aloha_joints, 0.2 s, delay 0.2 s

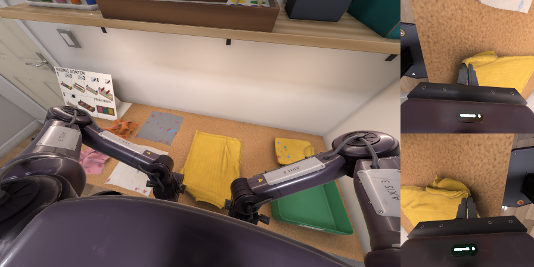R joints 78 18 -130 127 -64 -52 106, 261 -96 43, 31 1 -95, -95 -1 -31, 3. L joints 67 49 -121 131 -51 -59 69, 269 160 43, 31 1 -95, 95 1 31, 2. Torso joints 789. Base. Camera 125 20 710, 57 15 -81, 26 -97 0
[1.173, 0.855, -2.108, 2.288, -0.890, -1.034, 1.197, 0.02, 1.363, 0.319, -2.271, 2.208, -1.125, -0.906, 1.849, 0.03, 0.789, 0.000, 0.000, 0.000]

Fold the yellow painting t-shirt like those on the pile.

[1.163, 0.845, -2.160, 2.263, -0.791, -1.054, 1.132, 0.01, 1.302, 0.334, -2.265, 2.177, -1.111, -0.947, 1.805, 0.02, 0.790, 0.000, 0.000, 0.000]
